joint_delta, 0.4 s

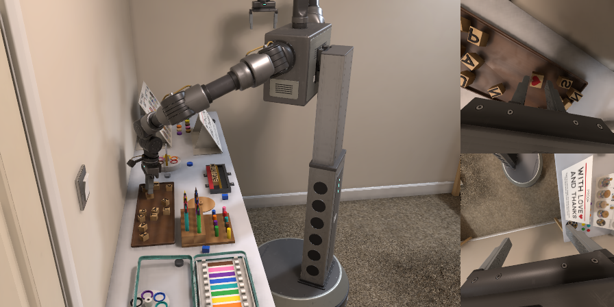R joints 168 45 -130 125 -84 53 -150, 343 -352 1389, 0 0 -100, 84 54 0, 110. L joints 63 47 -95 71 -57 -16 -19, 524 461 827, 8 9 -99, 76 -65 0, 33. Torso joints 876. Base. Camera -449 1698 1706, 39 -82 -42, -90 -43 -1

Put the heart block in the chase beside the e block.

L485488498471519505490500 B500500500
